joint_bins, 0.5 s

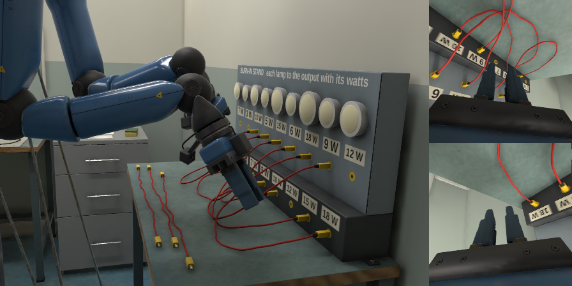R joints 5 -14 117 -20 -74 36, 441 -324 117, 43 -37 -82, 65 76 0, 21. L joints -48 13 97 -36 -105 77, 463 -26 167, 44 36 -82, -63 77 0, 21. Torso joints 781. Base. Camera 186 -963 361, 27 94 -20, 96 -27 3

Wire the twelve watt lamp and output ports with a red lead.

104 113 140 92 94 211 57 151 92 160 124 107 166 57 128 128 128 128
